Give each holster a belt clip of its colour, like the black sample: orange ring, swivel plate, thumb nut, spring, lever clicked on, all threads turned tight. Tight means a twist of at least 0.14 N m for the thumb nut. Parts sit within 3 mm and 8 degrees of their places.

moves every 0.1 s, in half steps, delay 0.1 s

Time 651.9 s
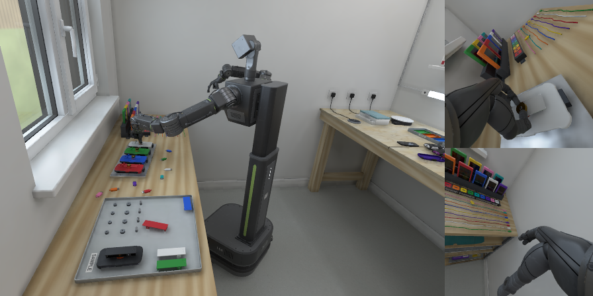C524 R497610742500600500417500556080t513489603i520590604m505589605r492534555l482533550e589576748 L390670621500600499539499408007t518475591i515448593m506462553r491465548l482466543e453611551

L502500499500536500500
L502500499500536500500
L502500499500536500500
L502500499500536500500
L502500499500536500500
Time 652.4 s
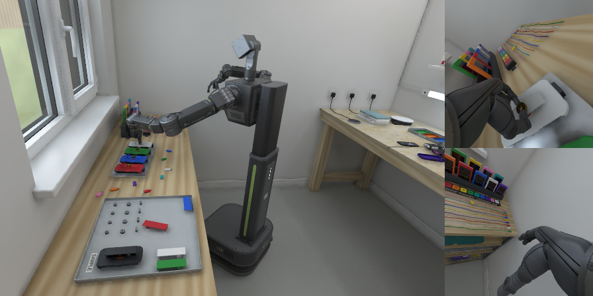C524 R497610742500600500417500556080t513489603i520590604m505589605r492534555l482533550e589576748 L390670621500600500515500401007t518475591i515448593m506462553r492465547l482465543e451613555

L502500499500536500500
L502500499502536499500t498478485i506524480r500499500
L502500499500536500500
L502500499500536500500
L502500499500532500500
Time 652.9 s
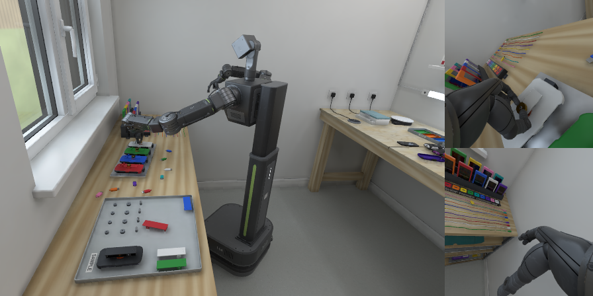C524 R497610742500600500417500556080t513489603i520590604m505589605r492534555l482533550e589576748 L390670621500600500490500400007t518474591i515448593m506462553r492464547l482465543e449613562

L503500497500524500500
L503500497500518500500
L503500497500514500500
L503500497500512500500e492492518
L502500496500512500500
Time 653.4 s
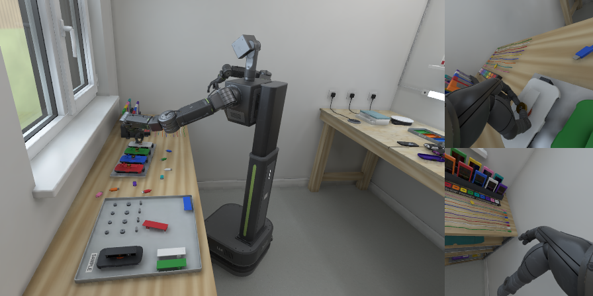C524 R497610742500600500417500556080t513489603i520590604m505589605r492534555l482533550e589576748 L390670621500600500475500403007t518474591i515448593m506462553r492464547l482465543e447613567

L502500496500510500500
L502500496500508500500
hold
hold
Lt497478486
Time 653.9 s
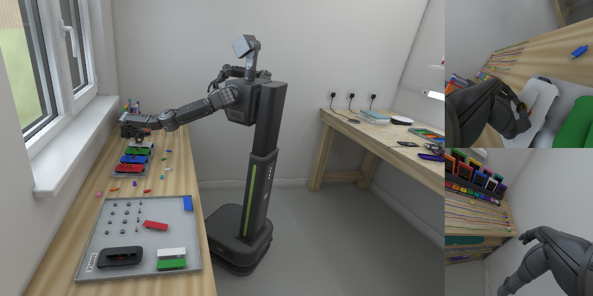C524 R497610742500600500417500556080t513489603i520590604m505589605r492534555l482533550e589576748 L390670621500600500470500405007t518474591i515448593m506462553r492464547l482465543e446612569

hold
L502498499500500500500
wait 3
Lt497481488i505523483
Lt498491496i502511494
Lt500501500i500499500
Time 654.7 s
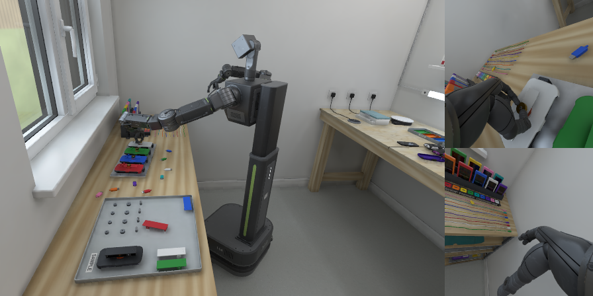C524 R497610742500600500417500556080t513489603i520590604m505589605r492534555l482533550e589576748 L390670621500600500471500404007t518474591i515448593m506462553r492464547l482465543e446612569

hold
Lt500502500i500498500
Lt500503500i500498500
Lt499505500i499495500
Lt498506500i499493499m500501504r500501504l501502502
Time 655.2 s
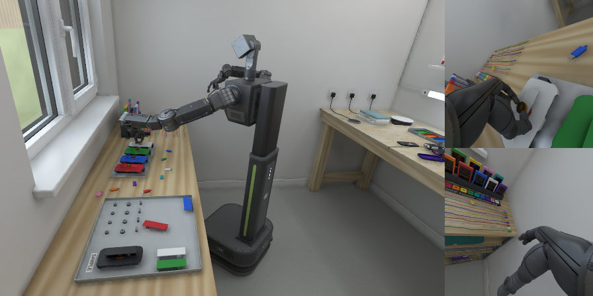C524 R497610742500600500417500556080t513489603i520590604m505589605r492534555l482533550e589576748 L390670621500600500470500405011t518477591i514445593m506462553r492464547l482465543e446612570

Lt497504500i499496499m500500505r500501503l500501505
Li500499499m500500506r500501505l500501503
Lt498500500m500500505r500501504l500500502
Lm500501504r500501504l500500501
Ll500500501
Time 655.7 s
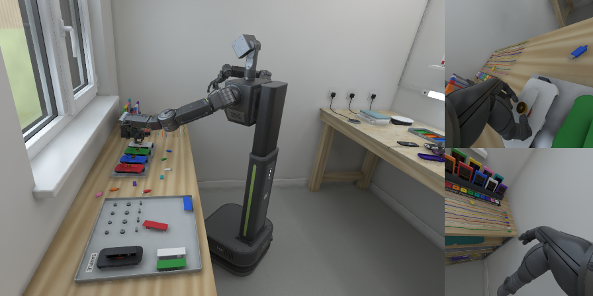C524 R497610742500600500417500556080t513489603i520590604m505589605r492534555l482533550e589576748 L390670621500600500470500405017t514481591i514440592m506463560r492466553l482467547e446612570

Ll500500501
Lr500500501l500500501
Ll500500501
Ll501500502
L503496497
L503486497
L503472497501500502500e497484487
L503460497e493474482
